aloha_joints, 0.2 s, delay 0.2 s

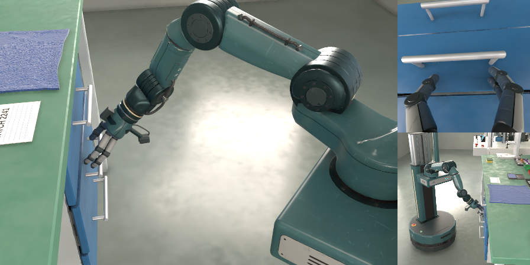R joints 26 -29 66 84 105 28 132, 674 71 112, 51 49 -71, -69 72 0, 84, tips 0 -50 122, 10 48 123, -10 49 123. Torso joints 500. Camera 7 592 751, 46 -67 -59, -82 -57 0
[0.450, -0.508, 1.154, 1.467, 1.825, 0.491, 2.312, 0.79, 0.000, -0.050, 0.122, 0.010, 0.048, 0.123, -0.010, 0.049, 0.123, 0.500]

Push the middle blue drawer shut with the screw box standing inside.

[0.434, -0.500, 1.162, 1.447, 1.822, 0.484, 2.330, 0.80, 0.000, -0.050, 0.122, 0.010, 0.049, 0.123, -0.010, 0.050, 0.123, 0.500]
